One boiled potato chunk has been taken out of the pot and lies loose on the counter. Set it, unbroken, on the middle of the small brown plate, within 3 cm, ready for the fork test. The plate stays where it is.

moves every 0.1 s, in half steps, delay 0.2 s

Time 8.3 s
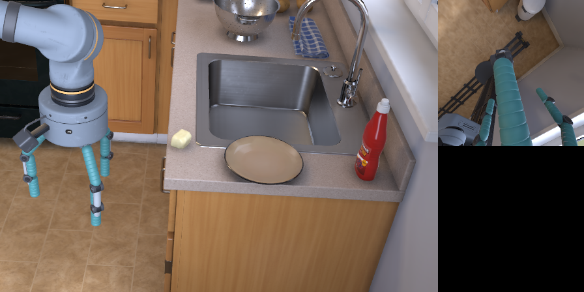C536 R461673441500600500600500504128e402595435

hold
B500498501
B500492505
B500484511
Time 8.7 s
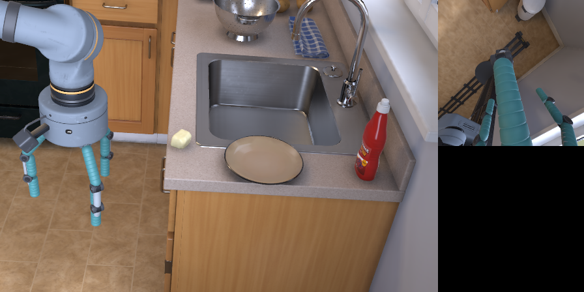C536 R461673441500600500600500504128e402595435

B499475517
B499467521
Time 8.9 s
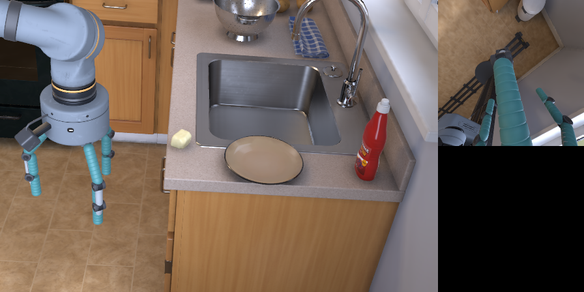C536 R462673442501600500600499505128e403595436

B499460526
B497454530
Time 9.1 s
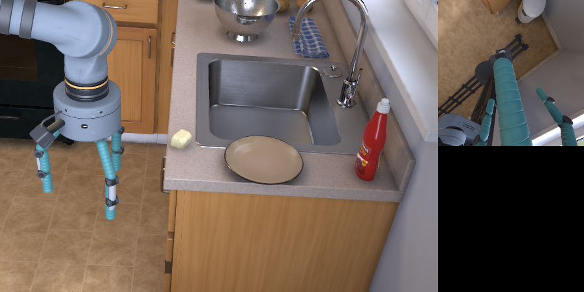C536 R467673446501600500600499508128e407595437

B495448534
B494443538
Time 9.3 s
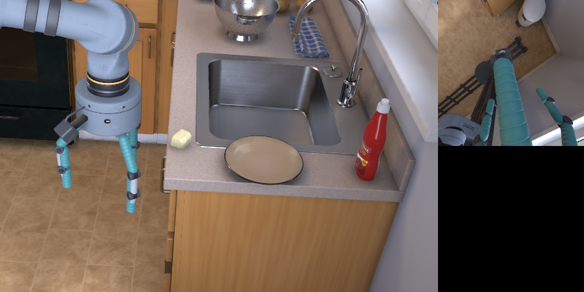C536 R475673451501600500599499512128e414595440

B492439541
B490436544
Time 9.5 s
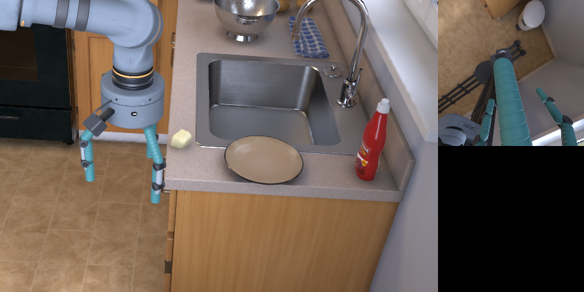C536 R484673457501600500599499517128e424595443

B487435545
B484434546
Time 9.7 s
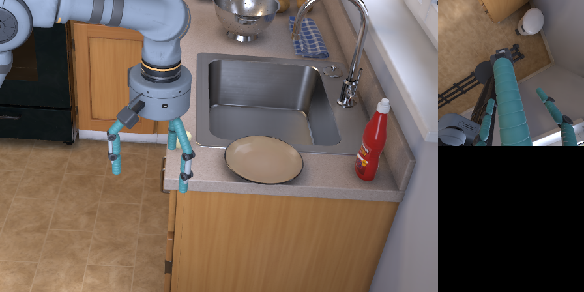C536 R495673465501600500597499523128e435595447

B483435547
B481435547
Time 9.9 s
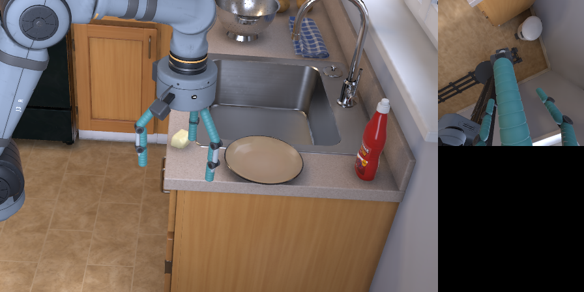C536 R505673473501600500595500530128e447595451

B478438547
B477441545
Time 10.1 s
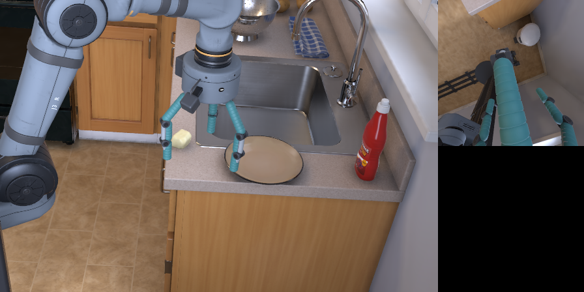C536 R515673480501600500593500537128e458595455

B477445543
B476450540
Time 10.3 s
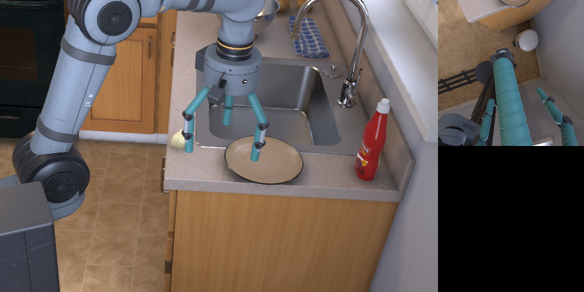C536 R524673488500600500590500543128e469595459

B477456537
B479461534
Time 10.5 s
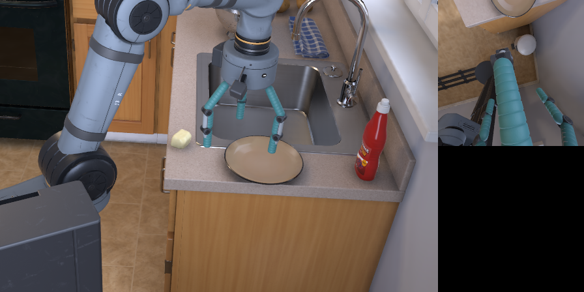C536 R532673494500600500587500549128e479595462

B481467530
B483472525
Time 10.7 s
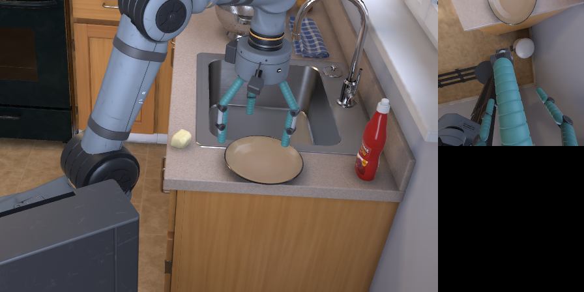C536 R538673499500600500585500553128e487595464

B486478520
B489484516
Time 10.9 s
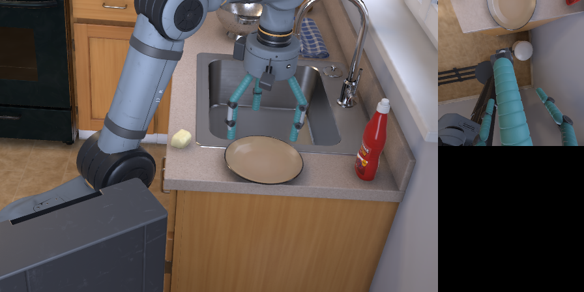C536 R542673504500600500582500557128e494595467

B493490511
B496495505
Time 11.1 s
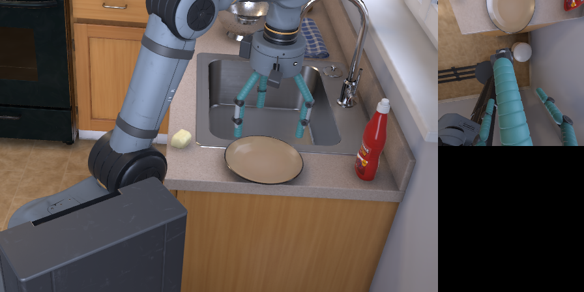C536 R544673506500600500580500559128e498595468

hold
hold
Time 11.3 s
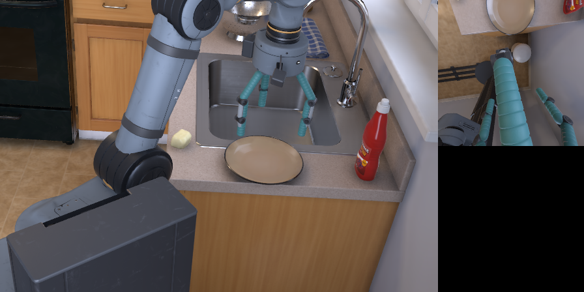C536 R545673507500600500580500561128e500595469

hold
hold
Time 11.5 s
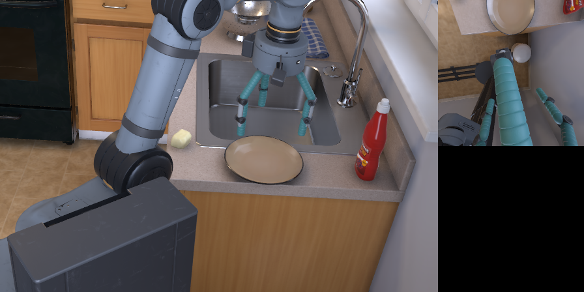C536 R545673507500600500580500561128e500595469

hold
R492506513500500500464
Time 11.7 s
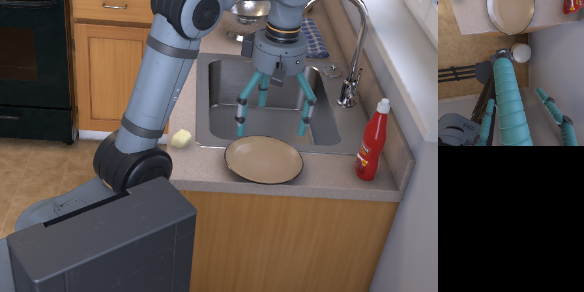C536 R545673507500600500580500561128e500595469

R479512531
R463520553
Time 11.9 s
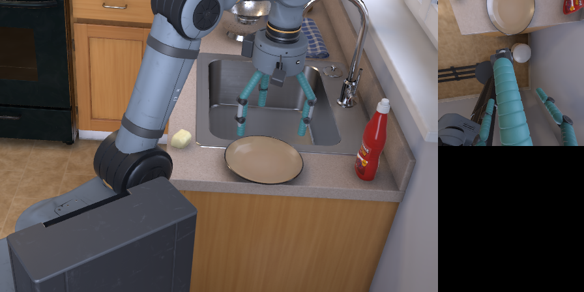C536 R545673507501600500580500560128e500595469

R455528570
R449532581
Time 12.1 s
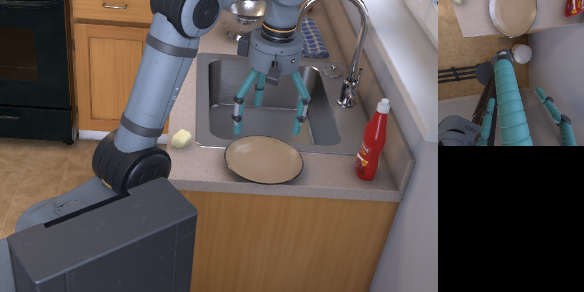C536 R542675511500600500580500560121e499595470

R446532585
R444532584
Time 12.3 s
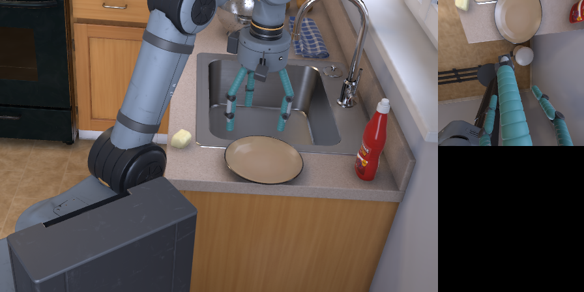C536 R537678520500600500580500560104e498596475

R444532584
R444532585
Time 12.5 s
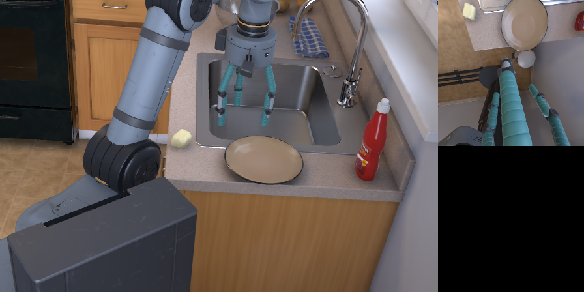C536 R531682529500600499580500560092e496598481

R444534584
R444536586
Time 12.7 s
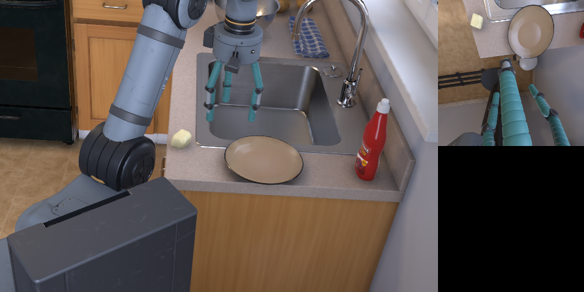C536 R525685538500600499580500560092e494600488

R446536587
R447540583
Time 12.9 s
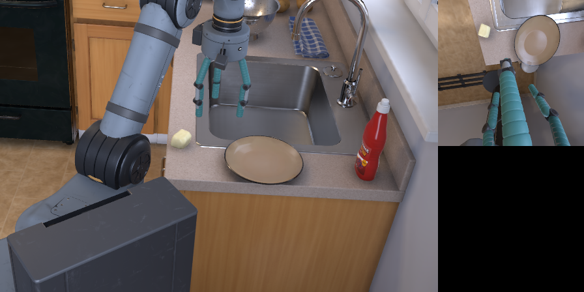C536 R519689547500600499580500560092e492604495

R449548579
R452556576
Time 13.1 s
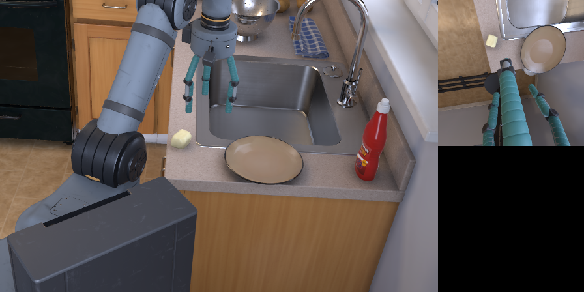C536 R514693557500600499580500560092e490608502

R456564572
R465572559
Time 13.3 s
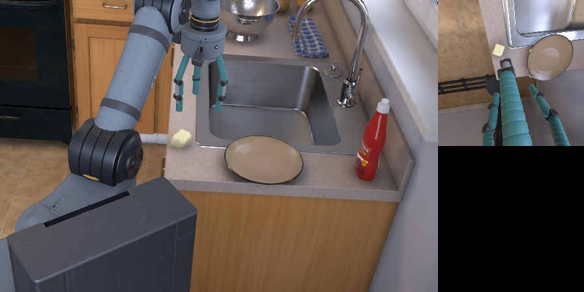C536 R508699565500600499580500560092e488614510

R475576545
R488562526
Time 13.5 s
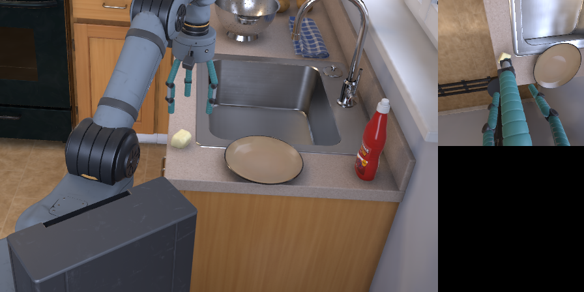C536 R503706572500600499580500560092e486621516

R496546512
R501524504502500500500
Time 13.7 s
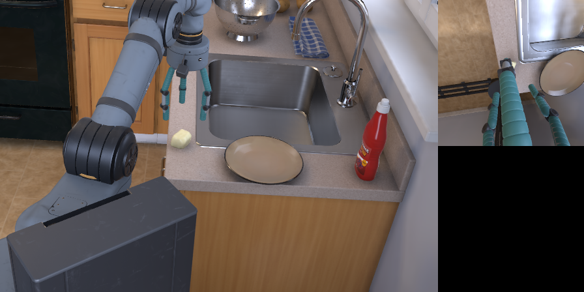C536 R501714576500600499580500560092e484628521

hold
hold
